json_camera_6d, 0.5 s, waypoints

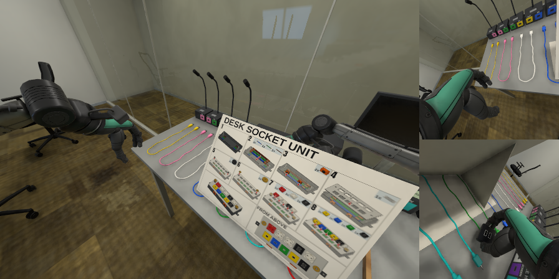R 249 102 556, 2 79 61, -96 -16 24, 40, tips 15 21 124, 24 75 126, 6 75 125, -10 40 61, -21 40 55. L -243 35 433, 1 80 60, -9 60 -80, 55, tips 15 -12 125, 24 -82 125, 6 -82 125, -10 -40 66, -21 -39 60. Base. Head 5 29. Camera 1281, -1 -79 -61
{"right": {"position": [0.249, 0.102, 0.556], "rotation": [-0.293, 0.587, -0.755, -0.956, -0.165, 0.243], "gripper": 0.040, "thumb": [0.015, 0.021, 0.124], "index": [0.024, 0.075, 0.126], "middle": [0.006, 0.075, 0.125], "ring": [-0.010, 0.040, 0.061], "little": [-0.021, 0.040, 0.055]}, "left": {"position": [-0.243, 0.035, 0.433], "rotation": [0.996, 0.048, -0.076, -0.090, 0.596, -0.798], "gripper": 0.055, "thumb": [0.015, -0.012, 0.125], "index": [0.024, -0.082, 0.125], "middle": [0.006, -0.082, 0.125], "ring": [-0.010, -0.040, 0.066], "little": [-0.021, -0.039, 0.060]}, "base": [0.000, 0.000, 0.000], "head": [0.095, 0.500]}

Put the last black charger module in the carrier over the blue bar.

{"right": {"position": [0.249, 0.081, 0.540], "rotation": [-0.293, 0.585, -0.756, -0.956, -0.164, 0.244], "gripper": 0.025, "thumb": [0.017, 0.041, 0.119], "index": [0.023, 0.063, 0.123], "middle": [0.006, 0.064, 0.122], "ring": [-0.010, 0.041, 0.057], "little": [-0.021, 0.041, 0.052]}, "left": {"position": [-0.243, 0.034, 0.433], "rotation": [0.995, 0.054, -0.083, -0.099, 0.594, -0.799], "gripper": 0.056, "thumb": [0.015, -0.012, 0.125], "index": [0.023, -0.083, 0.125], "middle": [0.006, -0.082, 0.126], "ring": [-0.010, -0.040, 0.066], "little": [-0.022, -0.039, 0.059]}, "base": [0.000, 0.000, 0.000], "head": [0.095, 0.500]}
